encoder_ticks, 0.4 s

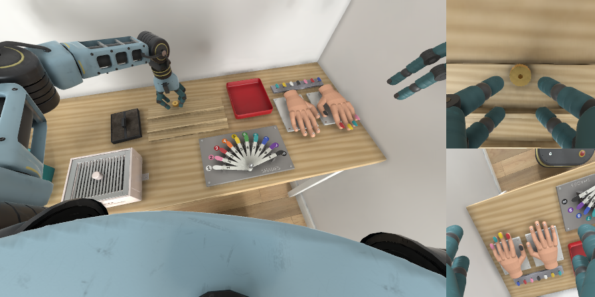R joints 3 132 11 108 -46 88 110, 385 -351 1163, 0 0 -100, 0 100 0, 112, tips 19 -66 131, 19 66 131, -19 66 131, -19 -66 131. L joints 91 38 -110 71 -83 72 -41, 564 255 865, -1 0 -100, 30 -95 0, 33, tips 18 25 131, 19 -25 131, -19 -25 131, -19 25 131. Torso joints 697. Base. Head 6 63. Camera 116 6 1377, 45 5 -89, 11 -99 0
2080,3549,2169,3273,1523,3055,3300,112,19,-66,131,19,66,131,-19,66,131,-19,-66,131,3080,2481,797,2857,1106,2866,1584,33,18,25,131,19,-25,131,-19,-25,131,-19,25,131,697,0,0,2048,2118,2764

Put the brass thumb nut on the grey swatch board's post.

2080,3549,2169,3273,1523,3055,3300,112,19,-66,131,19,66,131,-19,66,131,-19,-66,131,3053,2470,793,2836,1099,2843,1579,33,18,25,131,19,-25,131,-19,-25,131,-19,25,131,697,0,0,2048,2117,2764
